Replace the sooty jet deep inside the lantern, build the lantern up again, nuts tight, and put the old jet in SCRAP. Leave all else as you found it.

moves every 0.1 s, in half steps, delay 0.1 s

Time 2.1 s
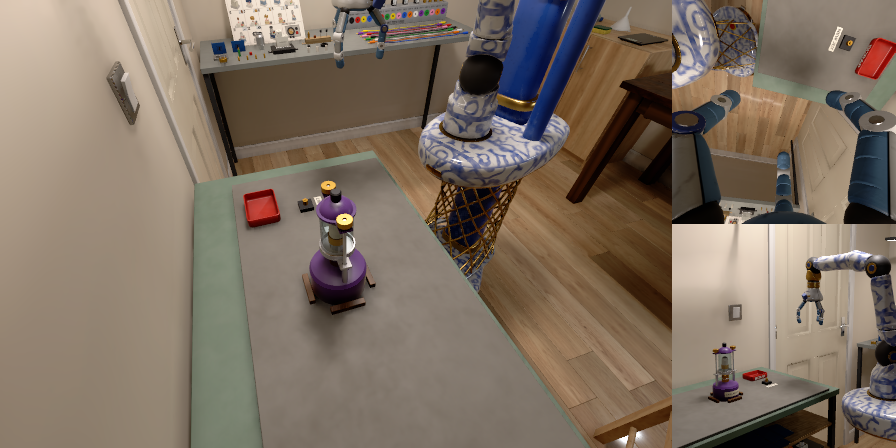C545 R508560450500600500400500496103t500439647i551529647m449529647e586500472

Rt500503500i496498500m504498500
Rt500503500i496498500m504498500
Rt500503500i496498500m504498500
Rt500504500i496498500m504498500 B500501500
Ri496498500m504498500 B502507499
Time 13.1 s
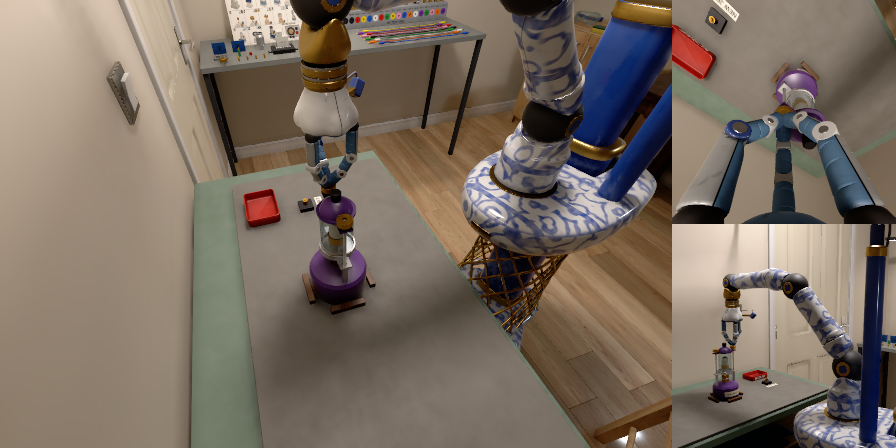C545 R495579356500600500528500404000t500492647i506503647m494503648e570518389

R498502501499622498500e506504478
R501500502500622500500m506497497
R500500500500622500500
R500500500498622501500
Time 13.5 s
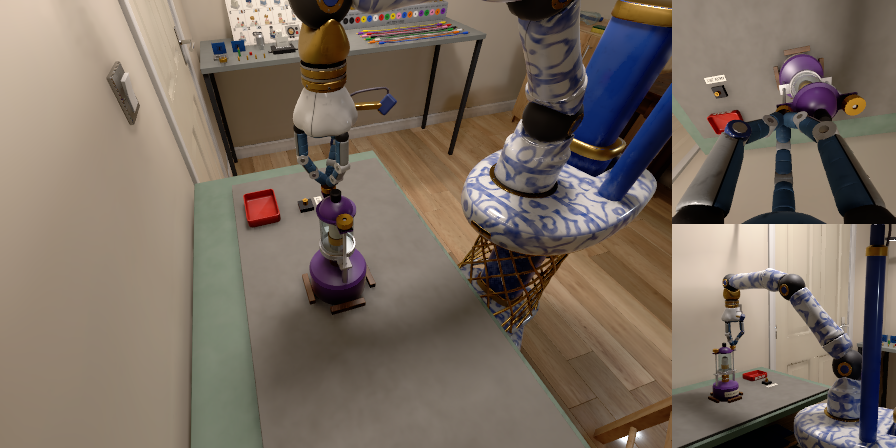C545 R495579356500600500442500418000t500492647i506503647m494503647e571519385

R500500500498620501500
R500500500499620498500
R499500503499622498500
R498502501500622500500
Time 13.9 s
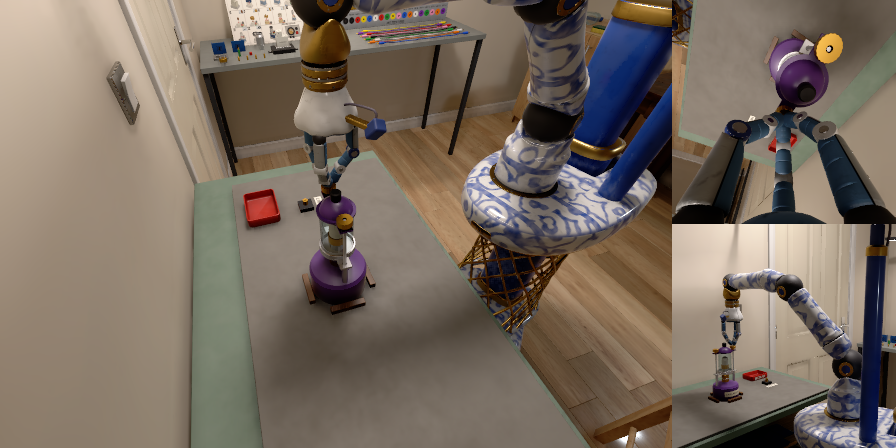C545 R495579356500600500400500494000t500492647i506503648m493503647e572520382

R500500500498622501500
R502500499498622501500i494496497e508510477
R501500502500622500500
R500500500500622500500
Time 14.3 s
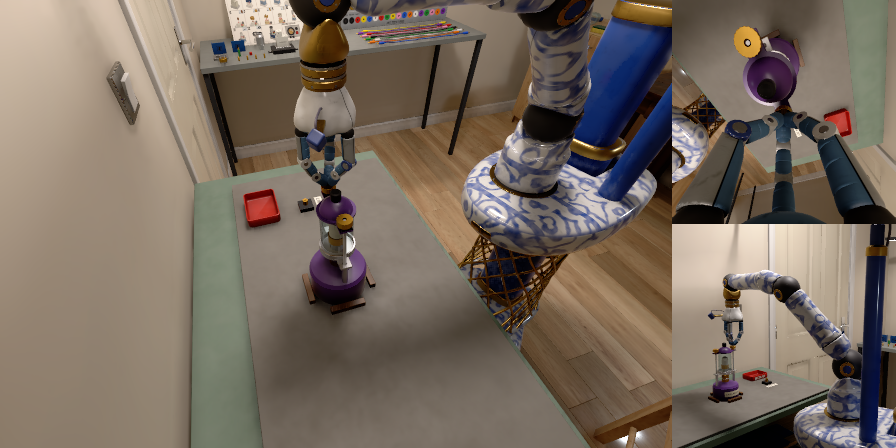C545 R495579356500600500433500574000t500492647i506503648m493503647e573522377

R500500500500622500500
R500502500497620499500
R500502500498620501500i495497497m506496497
R501500502500622500500
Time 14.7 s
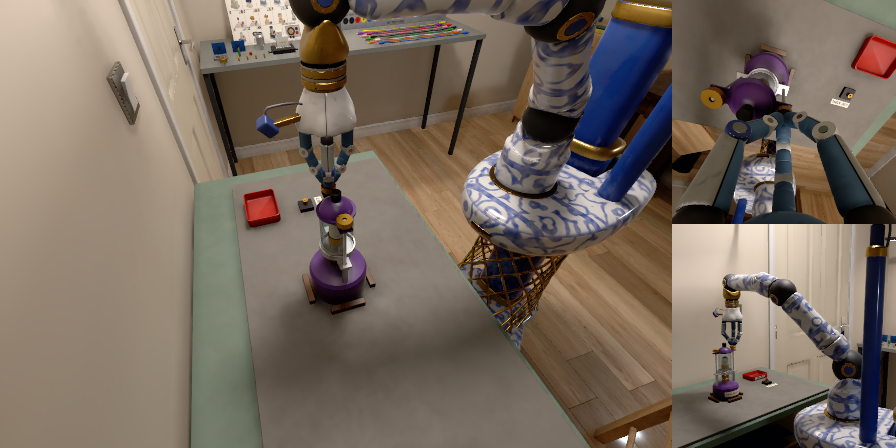C545 R494579356500600499516501599000t500492647i506503648m493503647e574523374

R501500502500614500500
R500508500500572500500
R500514500500526500500t500504498
R500514500i495497497m505497497
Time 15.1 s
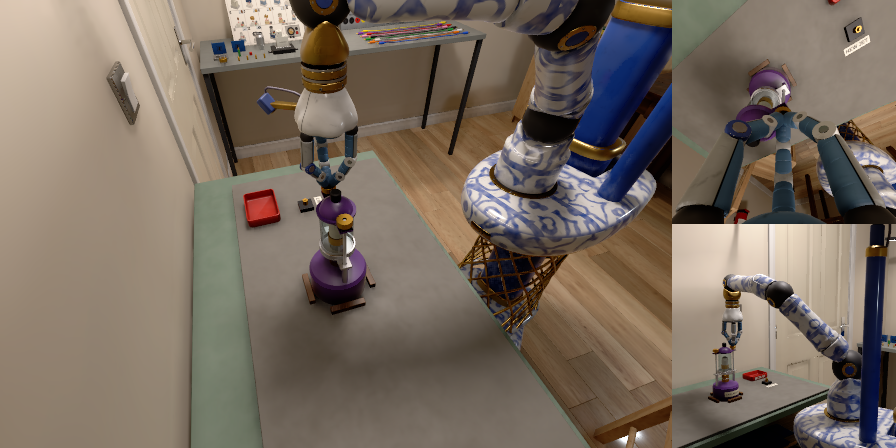C545 R495580356499600500573500568000t500491647i506502647m494502647e575525371

R499516498499490498500i495497497
R497516499502448499500t500506497i493497496m507497496e499500498
R499516498502404499500t500508496i490495494m510495494e498496505
R499516498502382499500
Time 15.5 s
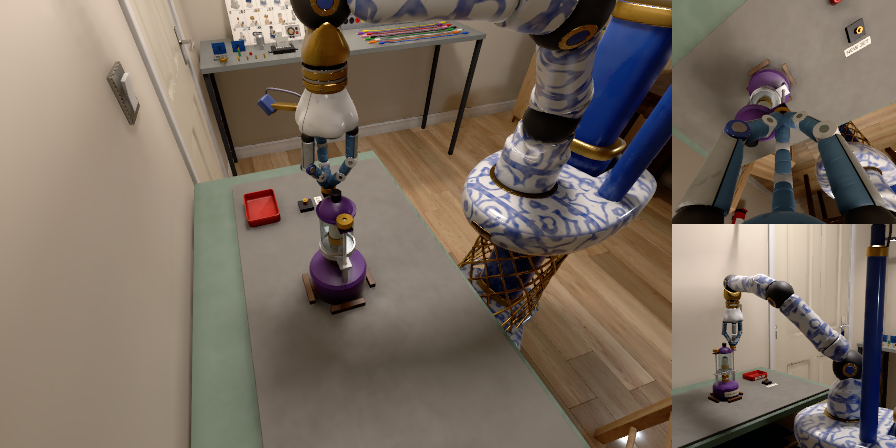C545 R495580356499600500555500584000t500491647i506502647m494502647e574524372

R499514498502376499500i489495495
R499514498502374499500m511495495
R500514500501374497500t500508496i488494494m512494494
R500514500501376497500m511495495
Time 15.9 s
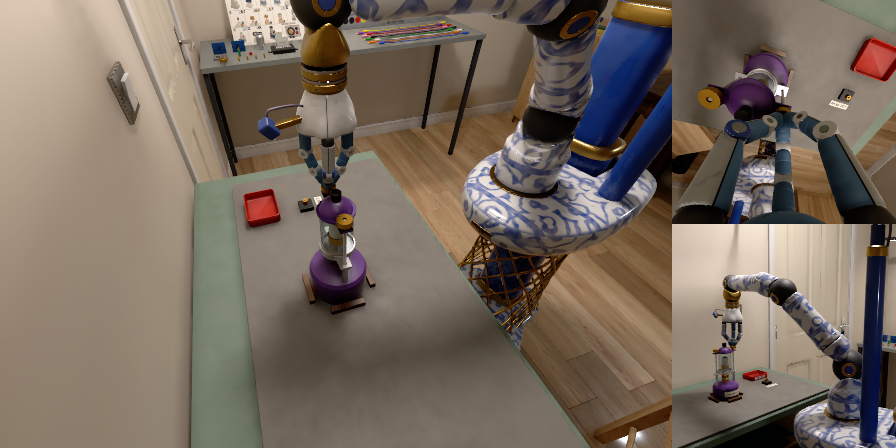C545 R494580356499600500470500595000t500492647i506502647m494502647e573522377

R500514500502376499500i489495494
R502514499502374499500
R502514499502374499500
R500514500501376497500e495496512
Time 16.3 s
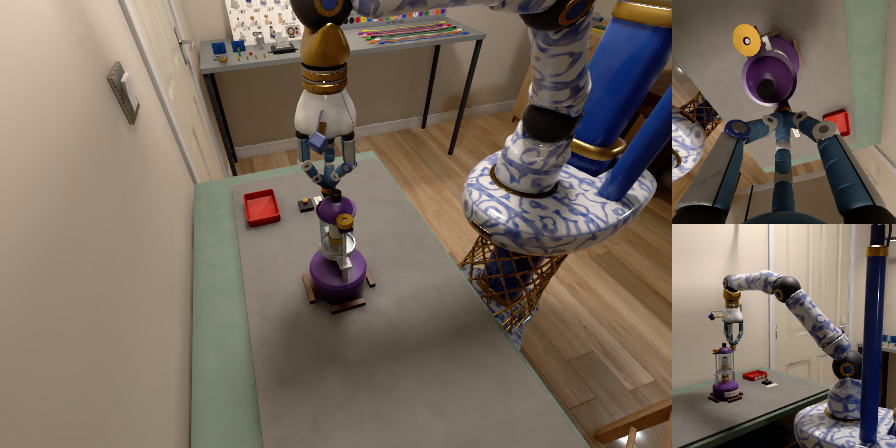C545 R494580356499600500407499536000t500492647i506503647m495502647e573520381

R500514500501376497500e494498510
R500514500502374499500e494498515
R501514502502374499500
R501514502504374498500
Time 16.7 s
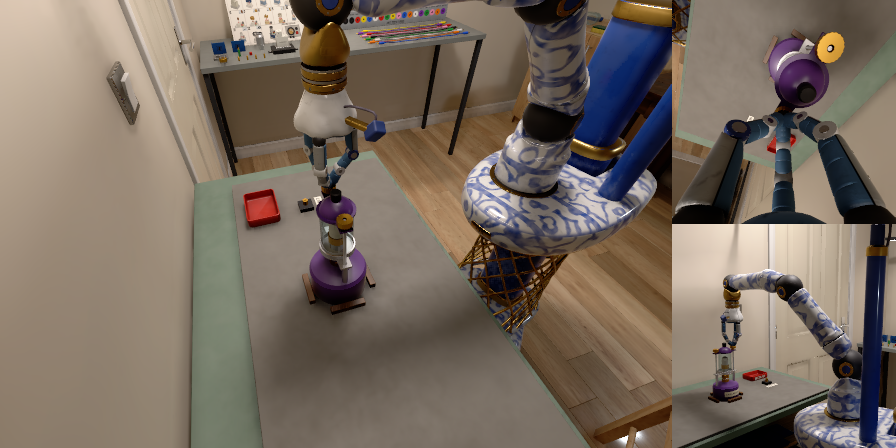C545 R494580356499600499414499450000t500492646i506503647m494502647e572519384

R500514500504376498500m511495494
R501514502502376499500
R499514503502376499500
R499514503502376499500
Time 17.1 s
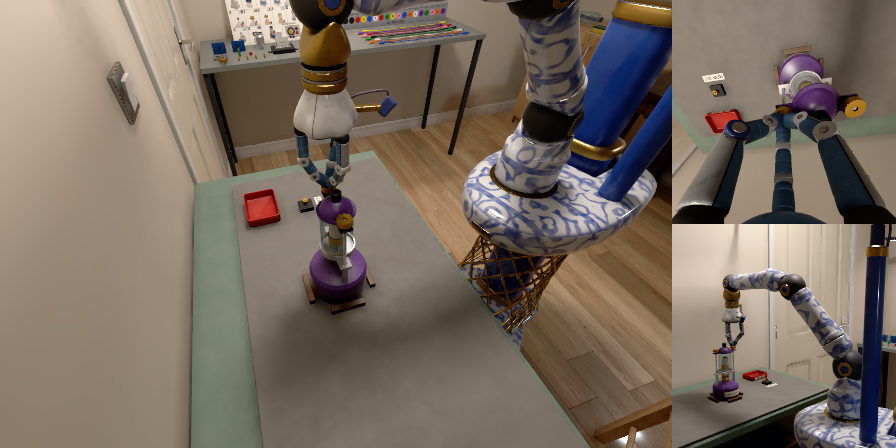C545 R495580356499600499485499401000t500492646i506503647m494502647e570518388

R498514501502374499500
R499514503503374501500
R499514503503376501500t500505498i493496497m507497497
R498514501504376500500i494497497m506497497
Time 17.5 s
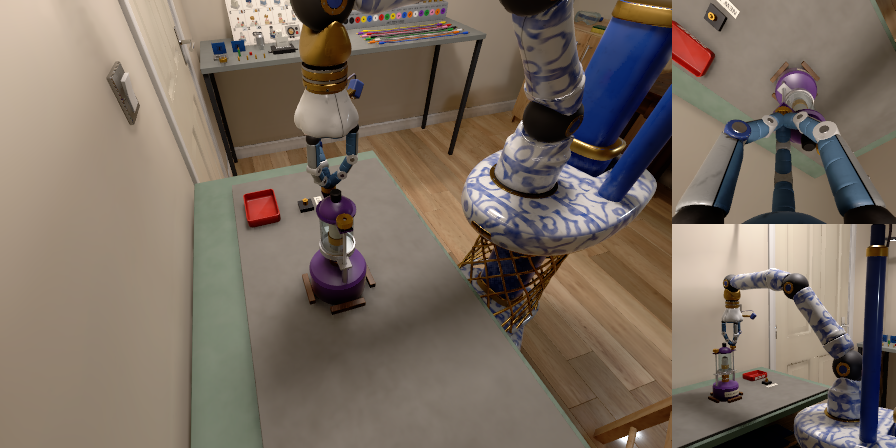C545 R495580356499600499568500427000t500492647i505503647m494502647e569518392

R496514502504376500500t500504498i495497497
R496514502502376499500t500508497i491494495m510495495
R496514502502384499500t500508496i490494494m511495494e494500510
R496514502502424499500
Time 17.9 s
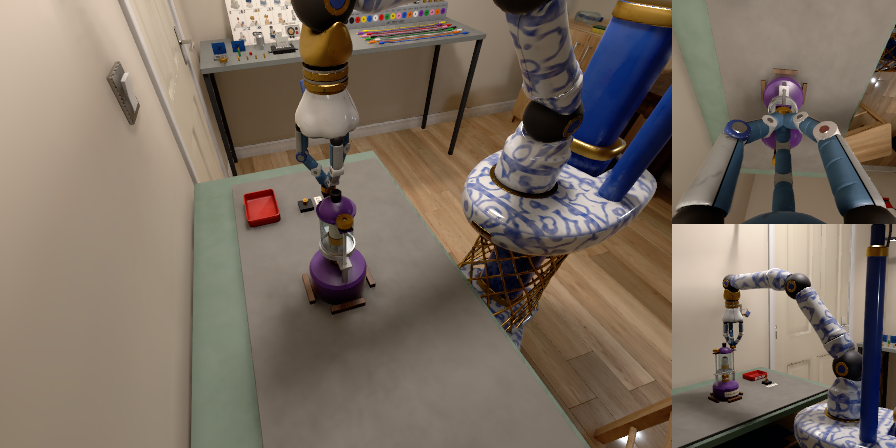C545 R495580356500600500600500507000t500492647i505503647m494502647e567518394

Rt500508496i489494494
R498514501500494500500
hold
hold
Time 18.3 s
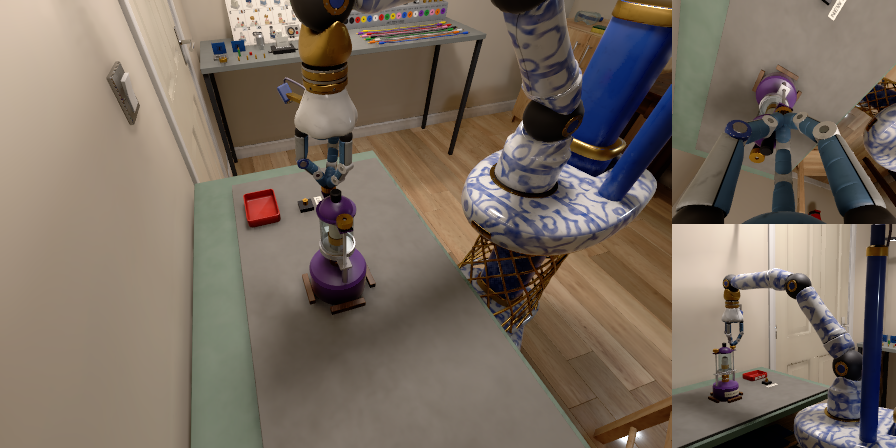C545 R495580356500600500596500528000t500492647i505503647m494502647e567518395

R496504502
R496494502502506499500
R498492501500548500500
R500494500498592501500i489494494
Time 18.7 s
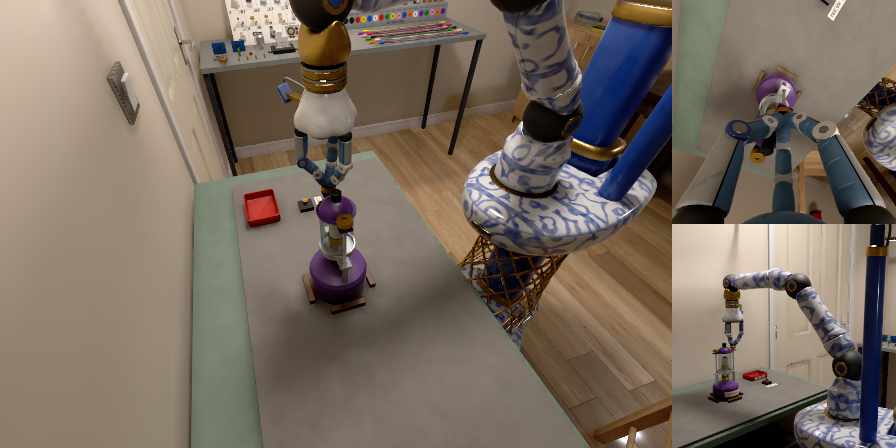C545 R494579356500600500597500522000t500492647i506503647m494503647e567518394

R502498499498616501500
R499500498500622500500
R500500500500622500500
R500500500499622498500
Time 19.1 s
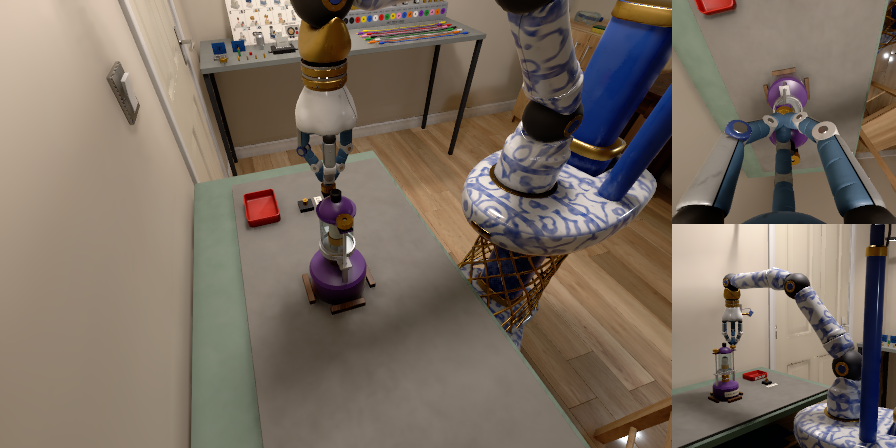C545 R494579356500600500582500442000t500492647i506503647m494503647e569518391

R500500500497620499500t500505498i493496496m508496496
R500500500498620501500t500504498i494497497m507497497
R500500500500622500500
R500500500499622498500m507497497e506506478
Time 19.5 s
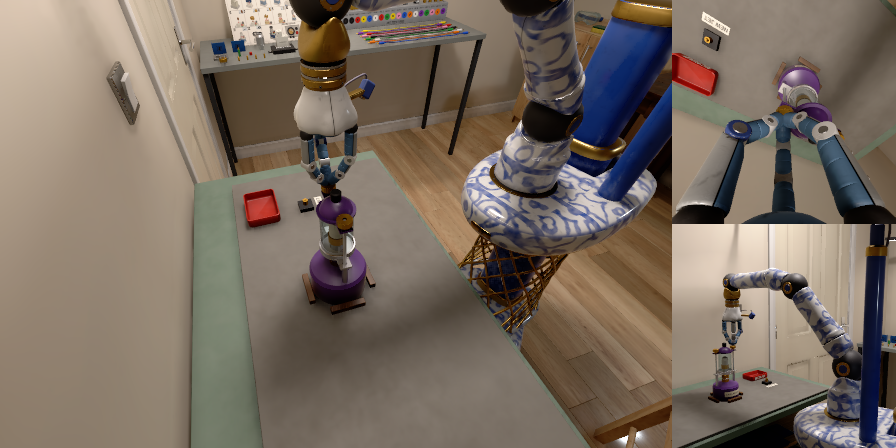C545 R495579356500600500506500400000t500492647i506503648m494503648e570518388

R500502500499622498500
R500500500500622500500i494496496m506497496
R501500502500622500500
R501500502498620501500
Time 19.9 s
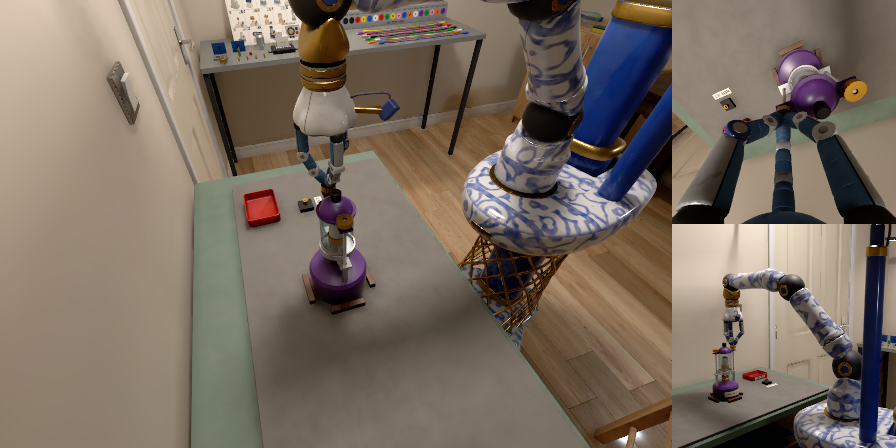C545 R494579356500600500426500433000t500492647i506503648m494503647e571519384

R500500500498622501500
R500500500499622498500
R500500500499622498500i495497497
R500500500500622500500
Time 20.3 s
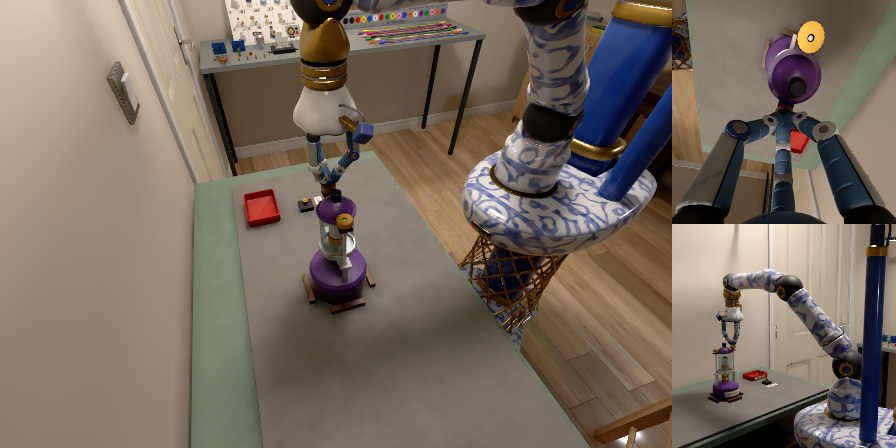C545 R495579356501600500401501516000t500492647i506503647m493503647e572520381

R500500500500620500500e508508477
R500500500498620501500
R500500500498620501500
R501500502500622500500
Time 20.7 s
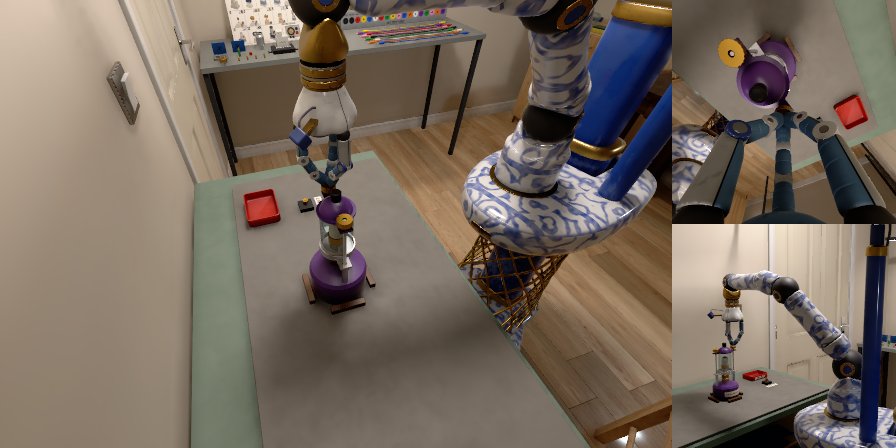C545 R495579356500600500451500587000t500492647i506503647m494503647e573521377

R500500500499622498500
R500500500500622500500m505497497
R500500500500622500500
R500502500500614500500e504516477
